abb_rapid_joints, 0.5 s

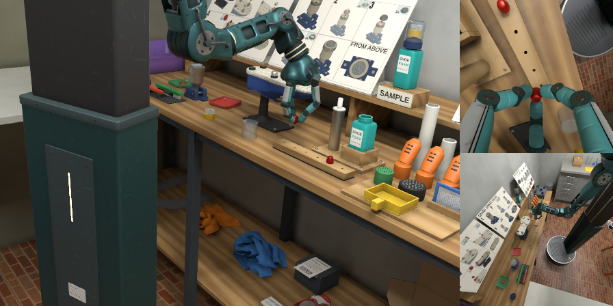R joints 18 9 93 -33 -79 -124, 433 -179 103, -1 0 -100, -27 96 0, 14, tips 0 -15 152, 13 7 152, -13 8 151. Torso joints 830. Base. Camera -752 -641 504, 81 44 -38, 50 -86 6
MoveAbsJ [18.3,9.5,92.5,-33.1,-79.5,-124.3], vmax, fine, tool0;
g_MoveTo 13.6;
Set_thumb [0.0,-15.5,151.9];
Set_index [12.8,7.4,152.2];
Set_middle [-13.0,7.5,151.5];
Set_torso [829.9];
Set_base [0.0,0.0,0.0];

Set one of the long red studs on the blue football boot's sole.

MoveAbsJ [14.6,9.0,106.9,-24.3,-84.1,-145.2], vmax, fine, tool0;
g_MoveTo 0.0;
Set_thumb [0.0,-11.5,149.8];
Set_index [6.7,2.3,148.9];
Set_middle [-7.2,3.8,148.6];
Set_base [0.1,0.0,0.0];
